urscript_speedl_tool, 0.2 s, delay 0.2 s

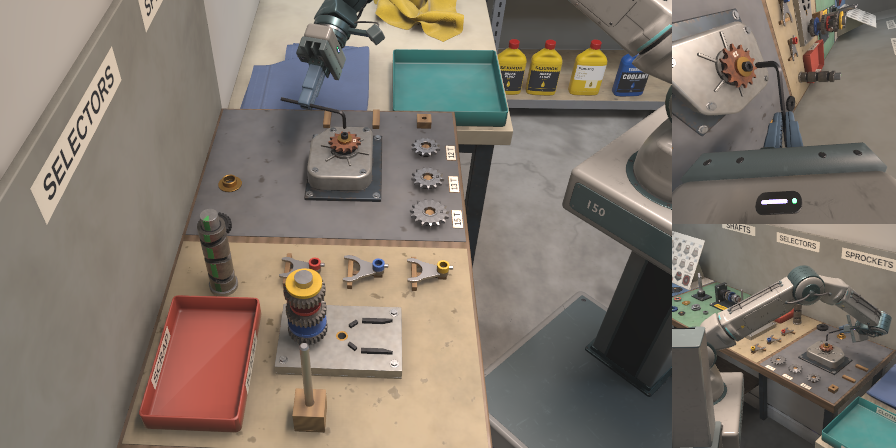R -68 681 1002, -32 52 -79, -22 -85 -48, 5. Base. Camera 809, -2 70 71, 100 2 0

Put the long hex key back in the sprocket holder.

speedl(in_tool([-0.028, -0.048, -0.054, 0.39, -0.51, 0.83]), a=5)
rq_move(254)
set_base([0.000, 0.000, 0.00])
